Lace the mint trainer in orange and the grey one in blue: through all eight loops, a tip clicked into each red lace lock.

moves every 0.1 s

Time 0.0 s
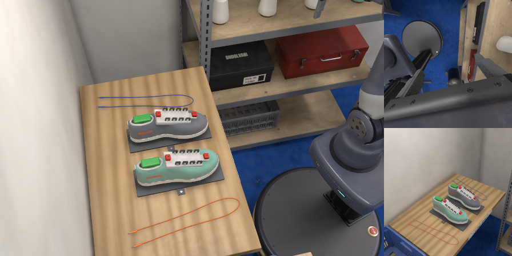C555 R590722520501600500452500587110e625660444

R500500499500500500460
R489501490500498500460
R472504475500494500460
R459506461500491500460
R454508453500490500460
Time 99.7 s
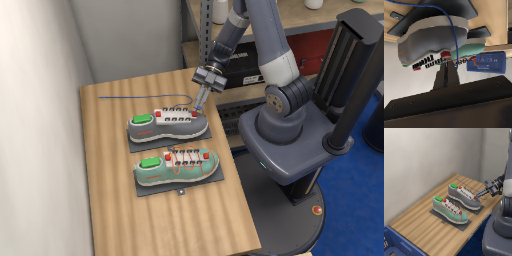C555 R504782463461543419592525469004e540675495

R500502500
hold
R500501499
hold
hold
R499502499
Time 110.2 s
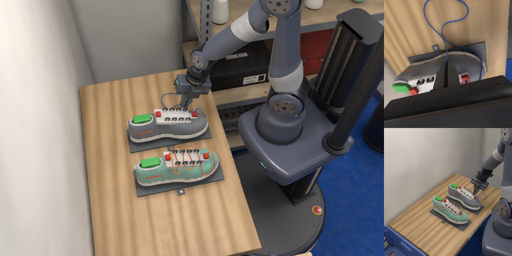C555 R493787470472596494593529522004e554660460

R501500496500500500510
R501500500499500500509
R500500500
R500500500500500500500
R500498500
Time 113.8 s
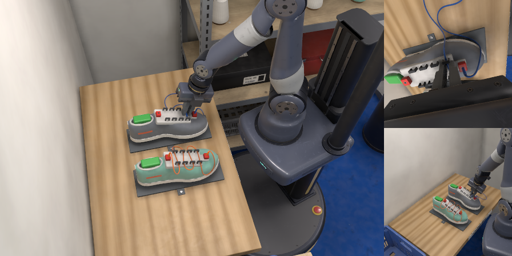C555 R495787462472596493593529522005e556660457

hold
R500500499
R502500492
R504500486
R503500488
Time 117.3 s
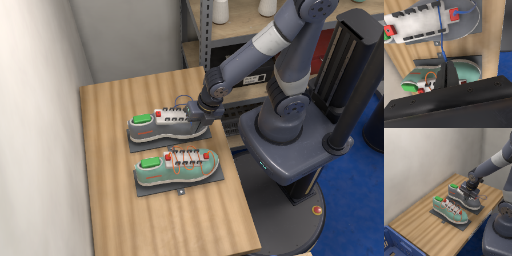C555 R502778439471596494589529534002e570658453

R508445494506479501500
R505443499506478501500
R503443501506477501500
R503443502506477501500
R502442503507478501500
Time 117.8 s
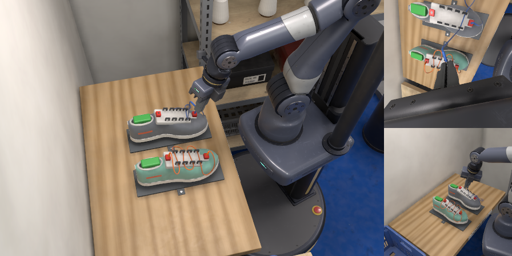C555 R505747439471596493567525570002e597662459

R502441503507478501500
R501442503507478501500
R501442504507477502500
R500442504506477502500
R500442504506478501500
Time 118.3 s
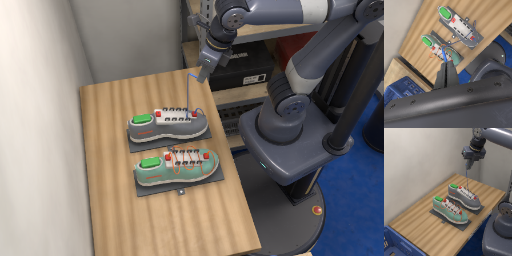C555 R505715440471596493531516594002e605664459

R499443505507478500500
R498442505507478501500
R497443505507478504500
R497444504506478507500
R497448504506480508500
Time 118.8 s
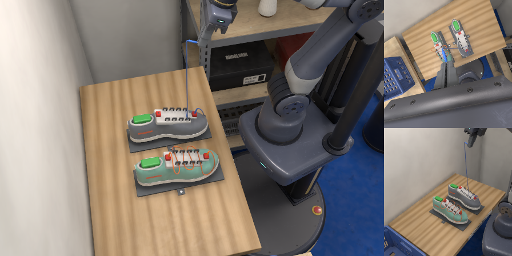C555 R505684443467594493490504599002e601663457

R496457504505483506500
R497485505505483499500
R498520506506481492500
R498546507507478488500
R498557508506474487500
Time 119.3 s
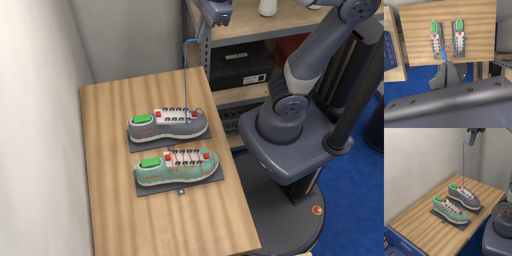C555 R504686445476597492459497591002e596661455

R497562509505472490500
R496563510504472494500
R496562508504473499500
R496564507503472503500
R495563507503472507500
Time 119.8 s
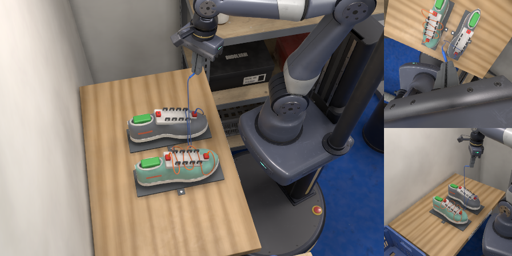C555 R503721449490599492419496558002e593660453

R494563507503473509500
R494564505505472510500
R493564504506472511500
R493562504507473511500
R493562504508474511500
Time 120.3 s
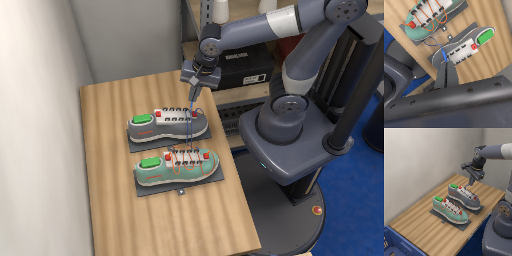C555 R500759452476597492403476504002e588659453

R491558507508476508500
R488552513507481504500
R487542517505488502500
R489528517
R493514512
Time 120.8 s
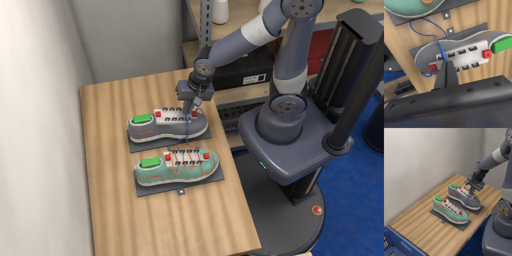C555 R494781459472596493407471479002e564659455

R497504505
hold
hold
hold
R499503500
R498506500500499500500
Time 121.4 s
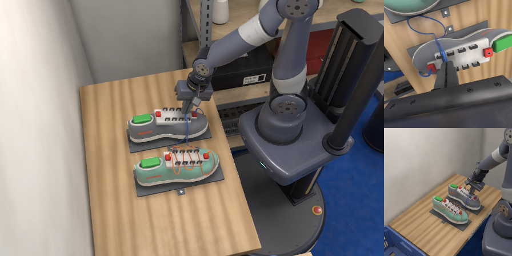C555 R494782460472596494407471479002e562659456

R497508500
R497507500
R498507499
R499506499
R499503500
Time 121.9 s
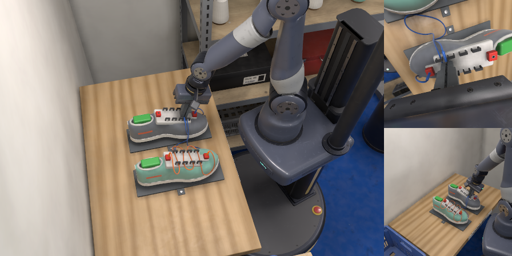C555 R493786459472596493407471478002e556660456

R500501501500500500510
hold
hold
hold
R500499500
R502493500
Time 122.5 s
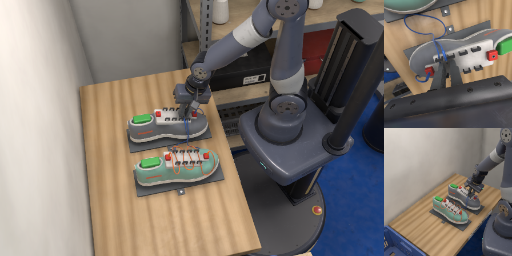C555 R493785460472596493407471478012e556660456

R504488499
R506488492
R507492483
R505499477
R503506477
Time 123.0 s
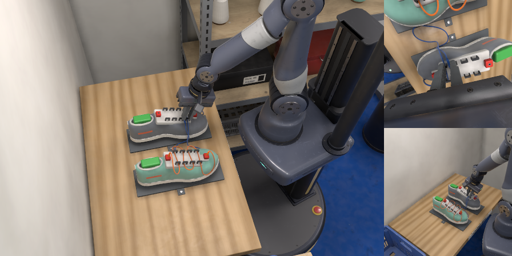C555 R495782452471596494407471478012e564659454

R499512486
R497514497
R497510501
hold
hold
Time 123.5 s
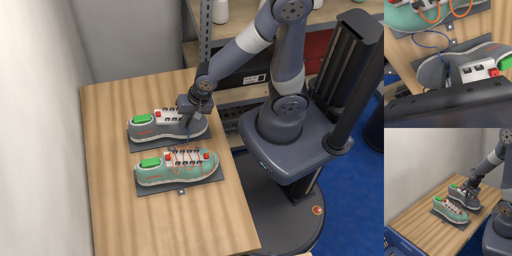C555 R495786450472596493407471478012e557660454

R500500500500500500488
hold
hold
hold
R500499499
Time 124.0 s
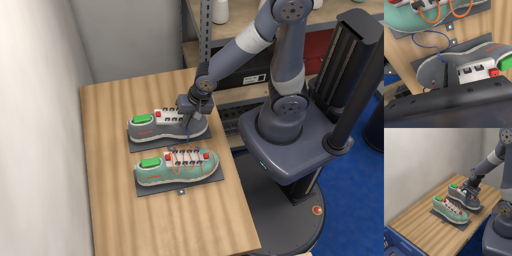C555 R495787450472596494407471478004e557660454

R502498492
R504498484
R504498482
R501498484
R496497491
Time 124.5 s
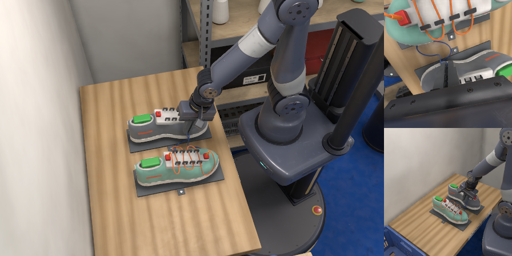C555 R496786442472596494407471478004e559659452

R491497499
R491498509
R494500517
R496501520
R496501519
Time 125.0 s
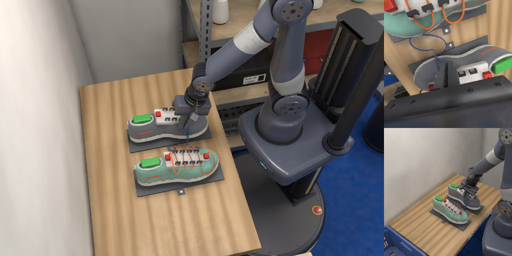C555 R492785449472596493407471478004e557660453

R497500512
R499500505500500500510
R500500501500500500508
hold
hold
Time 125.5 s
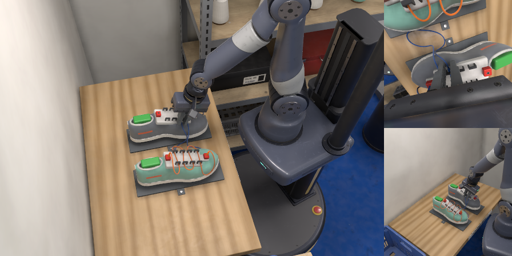C555 R491785451472596493407471478012e556660454

R501498500
R503491499
R506484499
R504484506
R500490515
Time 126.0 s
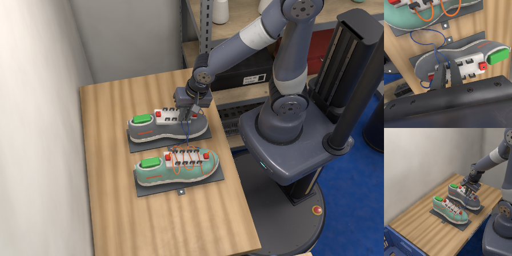C555 R493780452472596493407471478012e563659454

R495499520
R492507520
R493514509
R495517498
R498512495
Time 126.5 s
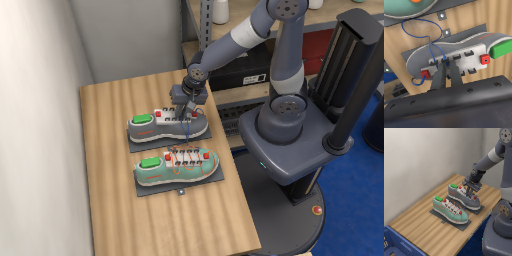C555 R490785457472596493407471478012e556660456

hold
R501501500500500500488
hold
hold
hold
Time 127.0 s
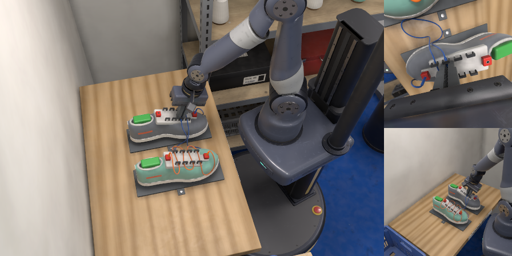C555 R490785457472596493407471478004e555660456

R500499501
R498499508
R496500514
R497500511
R499500504500501500510
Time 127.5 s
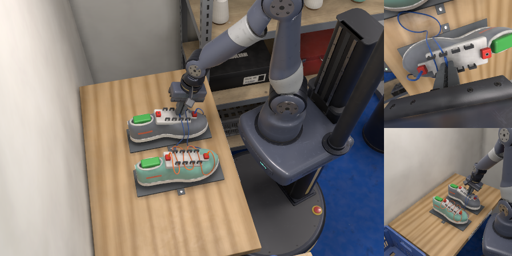C555 R489785461472596493407471478005e554660457

R500500501501500500508
hold
R500499500500500501500
R500499499
R502500493
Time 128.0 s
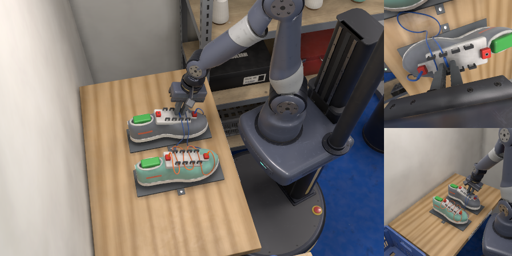C555 R489785461471596493407471478012e554660457

R503500486
R503500489
hold
hold
R500500499500500499488
hold
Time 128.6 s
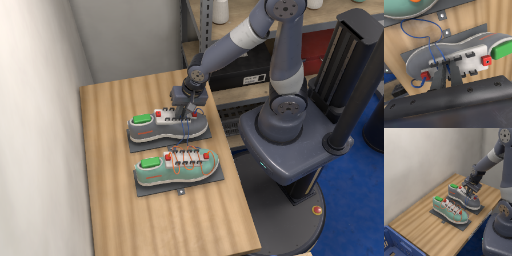C555 R490785457472596494407471478012e555660456

R500500500500500500500
hold
R501500501
R499500508
R497500514
